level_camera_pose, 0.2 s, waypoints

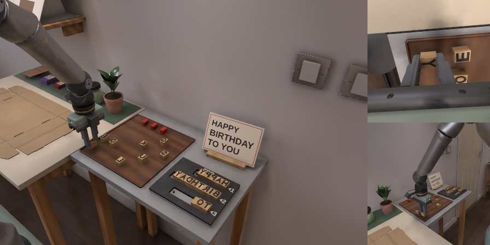R -312 605 784, 0 100 0, 58 0 82, 25. Base. Camera 645, 1 56 83, 100 -2 0
R422651446500600500558500582025 B500500500

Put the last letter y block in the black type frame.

R434644438500600500558500581000
